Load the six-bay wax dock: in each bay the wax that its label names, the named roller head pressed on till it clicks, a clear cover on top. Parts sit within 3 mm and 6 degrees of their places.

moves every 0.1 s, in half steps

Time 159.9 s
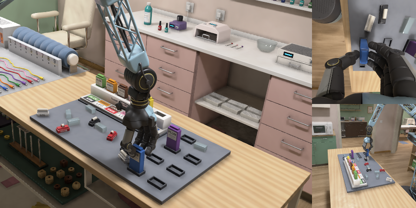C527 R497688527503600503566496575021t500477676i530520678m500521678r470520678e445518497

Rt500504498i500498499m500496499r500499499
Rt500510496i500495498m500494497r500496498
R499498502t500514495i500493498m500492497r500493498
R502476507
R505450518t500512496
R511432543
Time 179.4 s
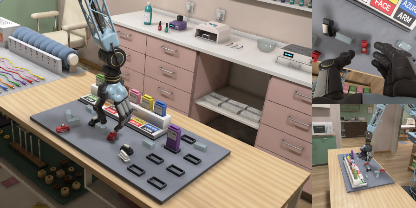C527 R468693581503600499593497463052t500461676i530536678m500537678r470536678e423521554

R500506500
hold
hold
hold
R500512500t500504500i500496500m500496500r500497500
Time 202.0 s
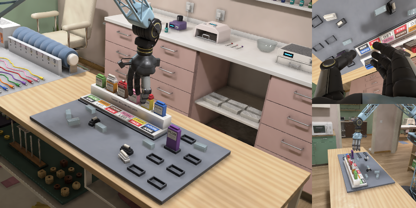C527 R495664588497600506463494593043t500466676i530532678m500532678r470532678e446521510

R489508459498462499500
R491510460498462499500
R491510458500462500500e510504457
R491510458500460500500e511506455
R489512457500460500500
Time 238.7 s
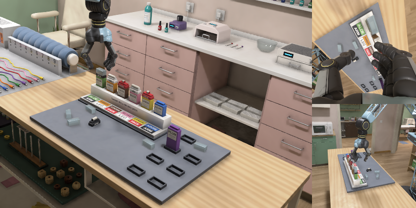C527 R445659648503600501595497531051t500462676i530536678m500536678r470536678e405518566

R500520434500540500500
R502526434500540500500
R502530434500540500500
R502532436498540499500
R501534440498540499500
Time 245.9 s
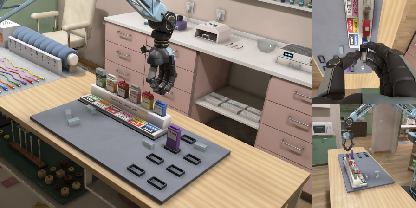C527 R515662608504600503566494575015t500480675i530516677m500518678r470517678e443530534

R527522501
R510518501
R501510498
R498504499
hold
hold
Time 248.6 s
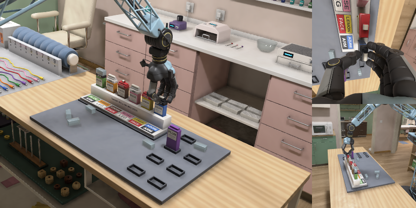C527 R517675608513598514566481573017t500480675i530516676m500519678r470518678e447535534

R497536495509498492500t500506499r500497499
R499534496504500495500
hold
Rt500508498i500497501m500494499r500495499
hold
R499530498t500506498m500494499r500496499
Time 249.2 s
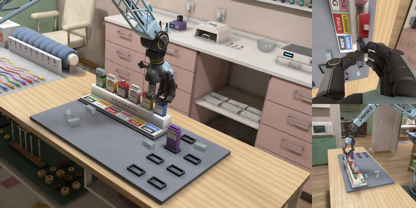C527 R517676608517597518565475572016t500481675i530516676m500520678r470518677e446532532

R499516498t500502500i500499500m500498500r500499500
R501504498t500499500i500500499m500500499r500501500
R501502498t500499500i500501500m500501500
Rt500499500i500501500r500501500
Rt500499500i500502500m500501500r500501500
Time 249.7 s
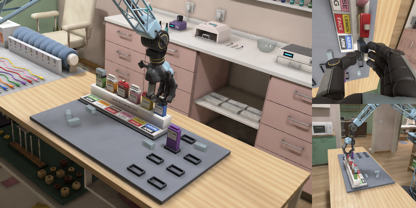C527 R516675607516597517565476572020t500479675i530517676m500522678r470520678e445531532

Rt500496500i500504501m500503500r500503500
Rt500495500i500505501m500504500r500505500
R500498500500498500500t500496500i500505501m500504500r500505500
R498476501499494502500t500498500i500505501m500502500r500504500
R490452505497490503500m500500499r500502500
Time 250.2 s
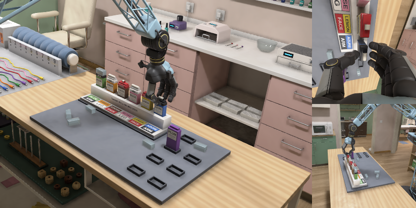C527 R516674608515597517564477573028t500474675i530522676m500526678r470525678e445531532

R474438509495480505500t500499500m500499500
R458442515492468506500i500501501
R446450520490462507500t500498500i500502501
R439458524488462507500t500498501
R434466527488462505500
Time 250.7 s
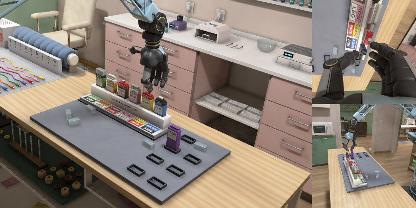C527 R505660611507599513543485589029t500473675i530525677m500525678r470525678e442524529

R432472528488462505500e490490505
R430480528488462505500e491494510
R430486528488462505500e487494517
R425494529488462505500
R428504527489464503500
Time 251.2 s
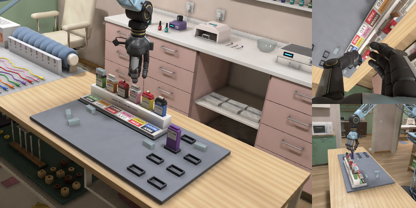C527 R487655618501600504511496599030t500472676i530525678m500525678r470526678e438521532

R442520521491476502500
R458532517496488501500
R476532510
R491522502
R501512498
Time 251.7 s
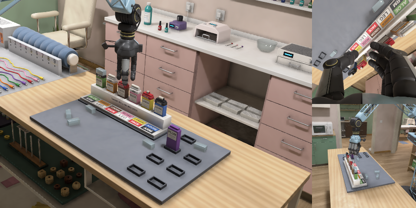C527 R477661622500600500499500600030t500472676i530525678m500525678r470526678e436523538

hold
hold
R500500500
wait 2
Rt500497501i500506502m500503501r500505502
Rt500482506i500526505m500519505r500524505
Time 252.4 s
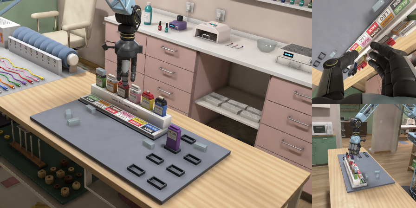C527 R478662622500600500499500600031t500472676i530526678m500526678r470526678e437524538

Rt500458506i500566498m500542505r500556502
Rt500444500i500576488m500552500r500582485
Ri500562480m500546495r500565481
Rt500474494i500533483m500527494r500534484
Rt500485495i500516489r500514490
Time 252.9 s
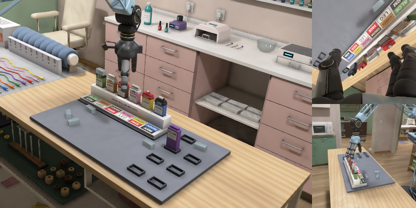C527 R478662622500600500499500600148t500416679i530612666m500587680r470612667e437524538

Ri500510493r500511491
Rr500510492
R496488501500498500500t500501499i500506496m500497500
R486466504500496500500t500507500m500493500
R461456514500486500500t500510500m500491500
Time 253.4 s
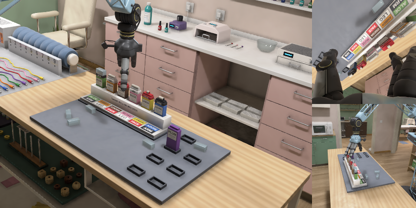C527 R477659622500600500498500600152t500411677i530624657m500586679r470624657e436522537

R430464526500474500500t500510499m500490499
R407488536500464500500t500509499m500490499
R400512538500460500500t500507499m500490499
R405536535500460500500t500507500m500490500
R415554530501460502500t500507500m500490500
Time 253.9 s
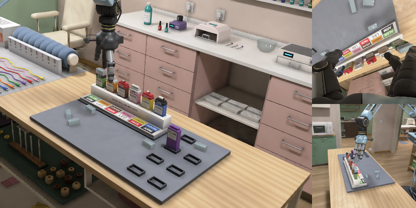C527 R455658630501600500469500595122t500424676i530623659m500570678r470624657e429518541

R426572527501460502500t500507500m500489501
R438584522501460502500t500507499m500489500e516548538
R451594517502462501500t500508499m500488500e522558540
R465602513502462501500t500508500m500488500e524564538
R477596506502470501500t500508500m500489500e521560535
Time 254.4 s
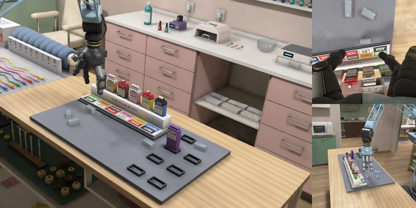C527 R440680635499600501438499578094t500435676i530623659m500553678r470624657e433530551

R489580503500484500500t500509500m500489500e515550527
R496554501500494500500t500509500m500495500
R498532499t500510500m500496500
R502514499t500509500
R501506498t500510500
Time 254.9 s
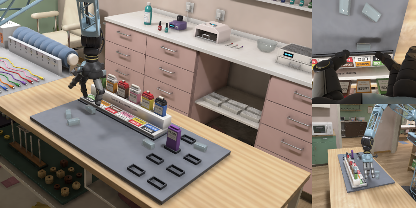C527 R438693636499600501432499573072t500447676i530623659m500543678r470624657e436539556

R500504500t500503500m500494499
R500502500t500514498i500499501m500476495r500497502
Rt500502500i500502498m500501500r500500499
Rt500504500i500502498m500501501r500501499
Rt500499501m500512503
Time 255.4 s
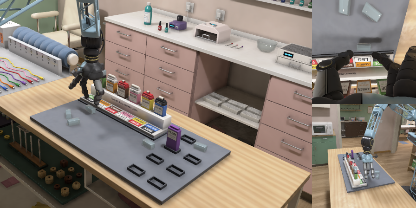C527 R438694636499600501432499573056t500456675i530623659m500536677r470624657e436539556

Ri500503497m500506501
R501506498t500501500m500504500
R499516498t500501500m500501500
R499526496
R499530498
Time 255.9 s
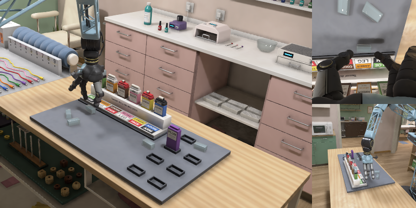C527 R438697635499600501432498573061t500457676i530622659m500541678r470625657e436541557

R499530498
R499528498
R501522498
R500514500
hold
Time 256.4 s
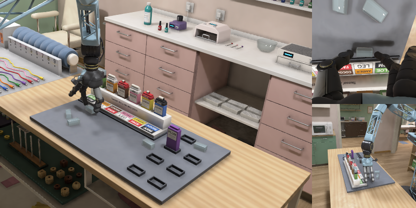C527 R438703635499600501432498573061t500457676i530622659m500541678r470625657e437545560

hold
hold
R500502500t500502500i500502498m500498500
R500506500t500505500m500495500
Rt500505500m500495500
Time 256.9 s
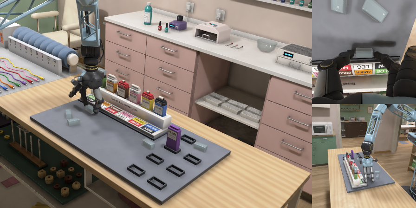C527 R438704635499600501432499573056t500459676i530621660m500538678r470625657e437546560

Rt500505500i500503497m500495500
Rt500505500m500495500
Rt500505500m500495500
Rt500507498i500502498m500488497r500497502
R501498498t500515496i500499501m500476492r500493506
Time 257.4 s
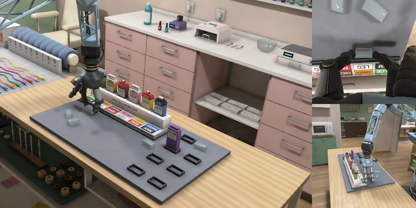C527 R438704635499600501432499573047t500464676i530620661m500534678r470623658e437546560

R501488498t500521494i500495504m500467488r500493506
R500478500i500493505r500492506
R500468500t500522494i500492506m500468489r500492506
R500468500i500492505r500492506
R500478500i500492505r500492505
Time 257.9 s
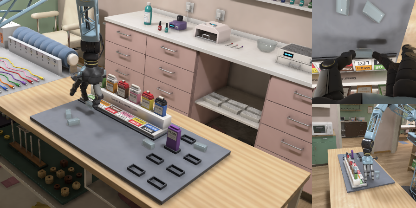C527 R438698635499600501432499573045t500464676i530609669m500533678r470611668e436542558

R500492500i500493504r500492505
Ri500493504r500492505
Ri500493504r500492505
R500496500
R502478501i500496502r500496502
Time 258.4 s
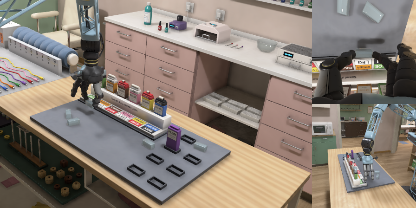C527 R438697635499600501432499573045t500464676i530600674m500533678r470600675e436541558

R506454502
R516428502500496500500
R526412505500494500500i500498501r500498501
R541408510499494502500
R550412514499494502500e513480460
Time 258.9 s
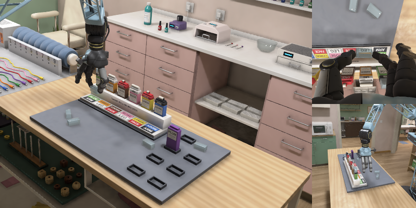C527 R445677637498600501429498571045t500464676i530597676m500533678r470597676e435532550

R560418517499494502500e516490465
R567422519499494502500e516496473
R573428521500494500500e516502482
R575436521500494500500
R579450521498494499500
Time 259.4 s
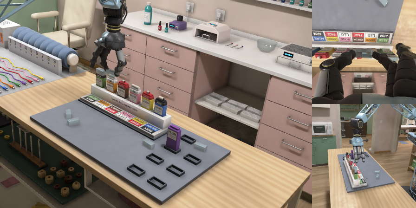C527 R462659642498600501425498566045t500464676i530597676m500533678r470597676e439531544

R575464521
R560490517500498500500
R538512511
R518522503
R506518502
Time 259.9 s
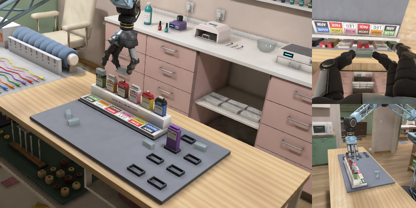C527 R474658645497600500424498565045t500464676i530597676m500533678r470597676e443538545

R500510500
R498506499
hold
hold
hold
R502508501
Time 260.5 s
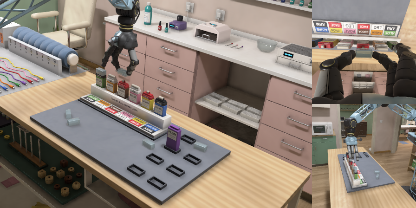C527 R473660645498600500424498565045t500464676i530597676m500533678r470597676e443539546

R502518501499498502500
R502528499
R502530499
R501528498
R498526499
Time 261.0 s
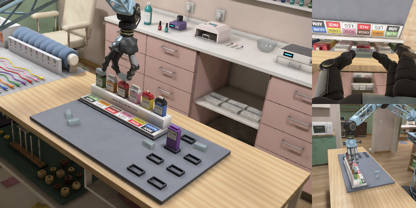C527 R474666645497600500424497565045t500464676i530597676m500533678r470597676e444543547

R500524500
R500520500
R500516500
R500514500
R500514500
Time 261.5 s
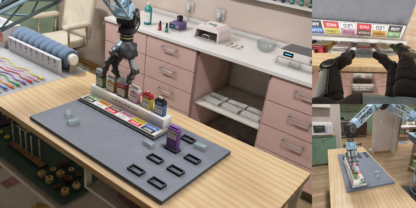C527 R474670645497600500424498565045t500464676i530597676m500533678r470597676e445545548

R498512499
R498510499
hold
hold
R498504499t500511497m500483496
R498500499t500499500m500499500
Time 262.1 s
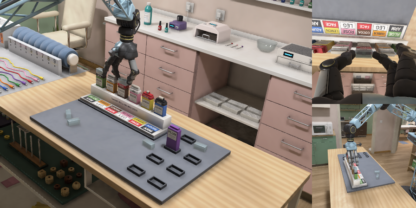C527 R474671645497600500424498565046t500464676i530597676m500533678r470597676e445545549

Rm500501500
hold
Rt500499500
Rm500501500
Rt500495500i500502499m500504500r500502499
R498496499t500492500i500514492m500508500r500514492
R498478499500504500500i500517490m500506500r500520487
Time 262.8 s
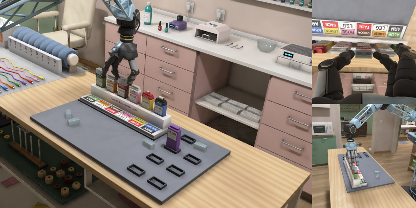C527 R474671645497600500424497565057t500459676i530601674m500539678r470601674e445545549

R497460497500510500500t500496500i500516490r500520486
R493450496501520498500t500499500i500514490r500514489e489466487
R489454495501530498500i500511491r500509493e484464489
R485458494500536500500
R482460491500536500500i500504496r500503498
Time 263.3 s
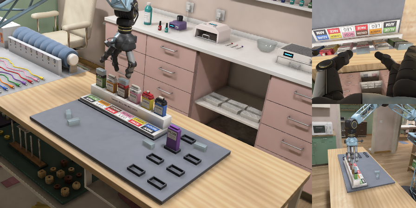C527 R472660644498600501438498579064t500455676i530621660m500542678r470623658e441537546

R476464489498536499500i500505496r500501499
R470468487498536499500
R465476486498536499500
R463478485500536500500i500501499r500504496
R461486483500536500500r500505496
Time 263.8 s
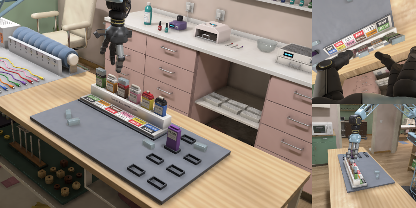C527 R464653641499600501467499594064t500455676i530625657m500542678r470621661e434525545

R461490483500536500500
R459496482498536499500r500503497
R457500482498536499500
R457506482498536499500
R459512484498536499500
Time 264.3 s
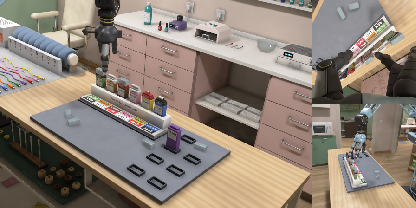C527 R453652636500600501499499600064t500455676i530625657m500542678r470625657e425517545

R463518485498534499500
R465524486500532500500
R471534485500522500500
R478540490500510500500
R489534495
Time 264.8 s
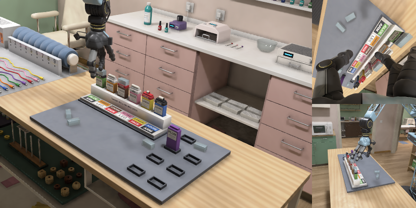C527 R445659633500600500522500598064t500455676i530625657m500542678r470625656e420515548

R496522499
R500510500
R500506500
hold
hold
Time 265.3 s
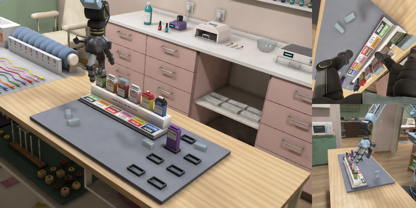C527 R445663633500600500522500598064t500455676i530625657m500542678r470625656e421516550

hold
Rt500498501i500498502m500503501r500498502
Rt500486504i500490508m500514503r500490508
Rt500469504i500479515m500525503r500478515
Rt500459500i500475516m500539500r500472518
Ri500476513m500535497r500476513
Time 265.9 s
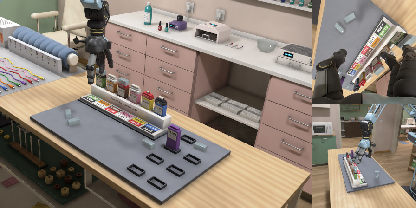C527 R445663633500600500522500598116t500429680i530606670m500568682r470606671e421516550

Rt500482497
Rt500490497r500493503
hold
hold
R496476499500504500500t500501499i500495500m500497500r500495500e499488487
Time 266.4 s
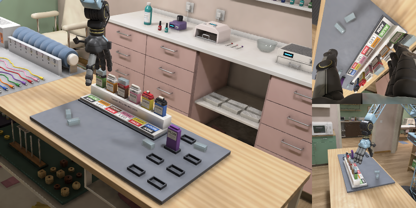C527 R445663633500600500522500598152t500408676i530591678m500590678r470591678e421516550

R493456496500508500500t500506500i500492501m500493500r500492501e489476480
R480452490500520500500t500509500i500490500m500490500r500490500
R465470484500530500500t500510500i500490500m500490500r500490500
R455492483500536500500t500509500i500490500m500490500r500490500
R452514480502536501500t500508500i500490500m500490500r500490500
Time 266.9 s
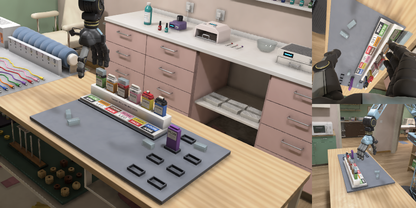C527 R438655630500600500540499592133t500420677i530576678m500576679r470576678e414508547

R454530479502536501500t500507500i500490500m500490500r500490500
R457538482500536500500t500506499i500489500m500489500r500489500
R461540485500536500500t500507499i500489500m500489500r500489500
R463542485501536498500t500507499i500489500m500489500r500489500
R465544484501536498500t500508500i500489500m500489500r500489500
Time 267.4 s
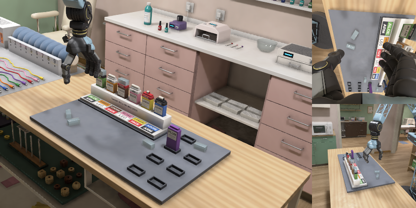C527 R428664626501600501568499574106t500430676i530560678m500560678r470560678e407507552

R466546486501536498500t500509500i500489500m500489500r500489500
R470550489502536499500t500510500i500488500m500489500r500489500
R470550487502536501500t500510500i500488500m500489500r500489500
R475552487500536500500t500510500i500489500m500489500r500489500
R477554487501538498500t500510500i500495500m500495500r500495500
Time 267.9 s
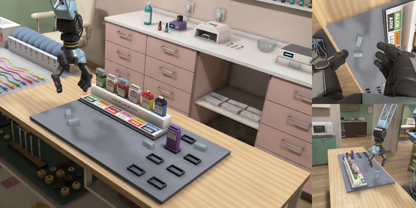C527 R420677622502600501588498548077t500443676i530543678m500543678r470543678e401511561

R477556491501536498500t500510500i500496500m500496500r500496500
R479556494501532498500t500511500
R487556494501522498500t500501500i500499500r500499500
R493554496t500505499i500496499m500496499r500496499
R497540497500502500500t500502500i500499500m500499500r500499500
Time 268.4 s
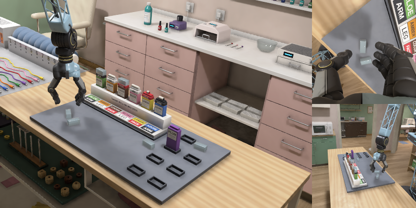C527 R416692621503600501597496526063t500453676i530539678m500539678r470539678e396518572

R498524499t500505500
R500508500t500502500m500500499r500499500
R500504500t500510498i500496499m500495499r500495499
Rt500503500i500501500m500501500r500501500
Rr500502500
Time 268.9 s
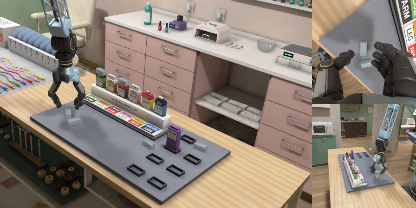C527 R416695621503600501597497526052t500461675i530537678m500536678r470536678e397521574

hold
Ri500501500
R501502498t500502500i500498500m500498500r500498500
R500512500t500505500i500494500m500494500r500494500
R500524500t500509500i500491500m500491500r500491500
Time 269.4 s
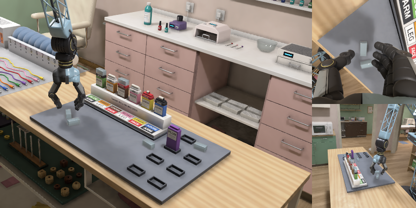C527 R415697621503600501597497526050t500462676i530535678m500535678r470535678e397522575

R500534500500498500500t500511500i500489500m500489500r500489500
R502534501t500512500i500489500m500489500r500489500
R501532498t500512500i500489500m500489500r500489500
R500528500t500502500i500499500m500499500r500499500
R500520500t500504498i500497499m500498499r500498499
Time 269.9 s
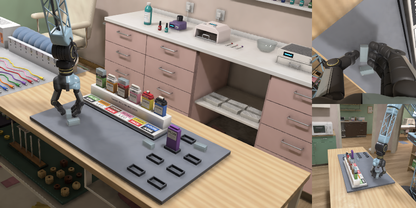C527 R416705621503600501596497527025t500475676i530523678m500523678r470523678e398528579

R500512500t500502500i500498500m500498500r500498500
Rt500504500i500495500m500495500r500495500
Ri500496500
Rt500501500i500499500m500499500r500500499
Rt500505498i500499499m500498499r500499499
Rt500510496i500497498m500496498r500497498
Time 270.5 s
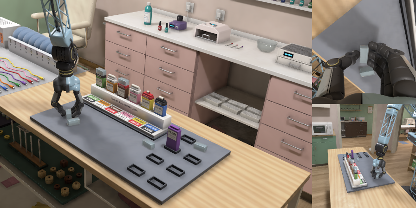C527 R416706621503600501596497527021t500477676i530520678m500521678r470521678e399529580

R501498498t500511496i500495498m500495498r500495499
R501488498m500494498r500494499
R500478500i500495499m500493498
R500468500
R499468498
